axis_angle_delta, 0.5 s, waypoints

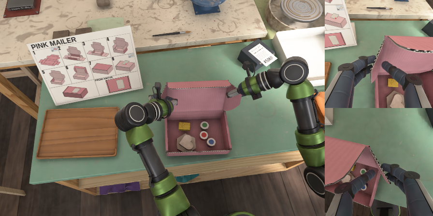R 656 -150 1056, 34 10 -93, -6 -99 -13, 16, tips 0 -16 145, 12 13 147, -12 21 147. L 755 100 1057, 58 -38 -72, -51 -86 5, 12, tips 0 14 145, 12 -13 147, -12 -16 147. Base. Camera 372 261 1828, 41 -16 -90, -42 -91 -3

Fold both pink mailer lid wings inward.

right position: -2.5 2.8 0.0; rotation: -0.45 -0.53 -0.72 18.0; gripper: 0.6; thumb: 0.0 1.0 0.1; index: 0.0 -0.1 0.0; middle: 0.0 -0.1 0.0
left position: -3.4 -0.1 0.0; rotation: -0.18 -0.82 0.54 13.1; gripper: 0.3; thumb: 0.0 -0.8 0.0; index: 0.0 0.1 -0.1; middle: 0.0 0.0 0.0
base: 0.0 0.0 0.0
